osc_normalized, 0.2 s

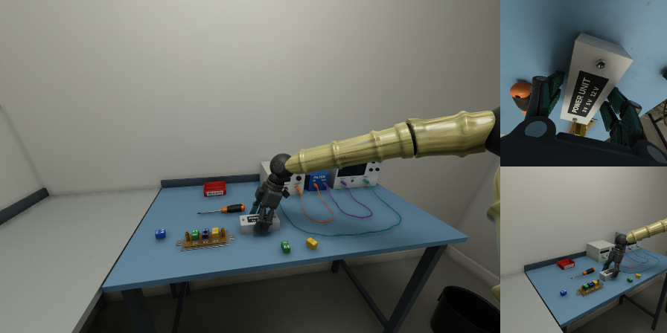R 665 -148 35, 2 34 -94, -100 3 -1, 74. Base. Camera 141 -18 483, 91 -17 -39, -18 -98 0

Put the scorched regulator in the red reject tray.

[0.001, -0.003, 0.073, 0.000, 0.000, 0.000, -0.31, 0.000, 0.000, 0.000]
